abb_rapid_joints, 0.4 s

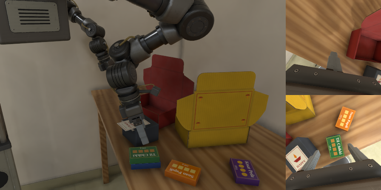R joints 74 21 -142 135 -78 -59 69, 291 -304 119, 25 -18 -95, -57 -82 0, 90. L joints 81 38 -118 106 -39 -26 -31, 515 216 148, 30 -20 -93, -1 -98 20, 0. Torso joints 895. Base. Camera -111 -777 475, 61 72 -34, 76 -65 0
T_ROB_R: MoveAbsJ [74.4,21.1,-142.4,135.0,-78.1,-58.9,69.2], vmax, fine, tool0;
T_ROB_R: g_MoveTo 90.2;
T_ROB_L: MoveAbsJ [80.6,38.1,-117.6,106.0,-39.5,-26.4,-30.5], vmax, fine, tool0;
T_ROB_L: g_MoveTo 0.0;
Set_torso [895.4];
Set_base [0.0,0.0,0.0];

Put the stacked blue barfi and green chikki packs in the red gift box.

T_ROB_R: MoveAbsJ [69.6,26.9,-138.5,128.4,-70.8,-61.1,53.6], vmax, fine, tool0;
T_ROB_L: MoveAbsJ [80.6,37.9,-117.6,106.1,-39.6,-26.5,-30.3], vmax, fine, tool0;
T_ROB_L: g_MoveTo 3.2;
